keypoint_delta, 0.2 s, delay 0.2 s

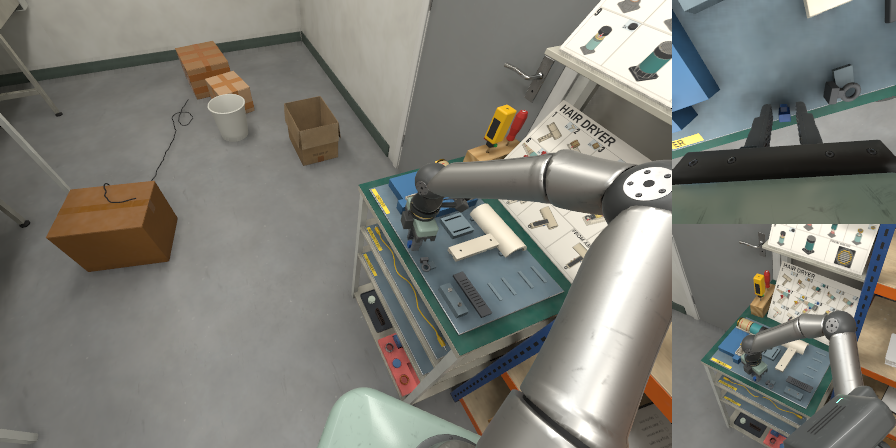R 209 693 491, 0 100 0, 11 0 -99, 27. Camera 1546, 0 78 62, 100 0 0

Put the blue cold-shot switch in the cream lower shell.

R500500500503499482499500518
